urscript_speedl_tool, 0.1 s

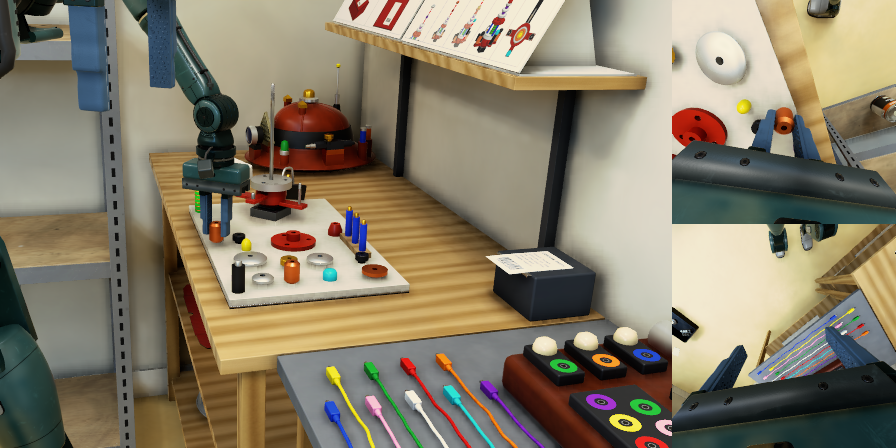R -159 97 615, 0 100 0, 20 0 98, 110. L -197 464 1317, 0 100 0, -96 0 29, 25. Base. Camera 1273, 1 32 95, 100 -4 0

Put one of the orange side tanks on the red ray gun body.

speedl(in_tool([0.000, 0.000, 0.000, 0.00, 0.00, 0.00]), a=5) # right
rq_move(0) # right
speedl(in_tool([-0.014, -0.022, -0.113, 0.00, 0.00, -0.33]), a=5) # left
rq_move(221) # left
set_base([0.000, 0.000, 0.00])
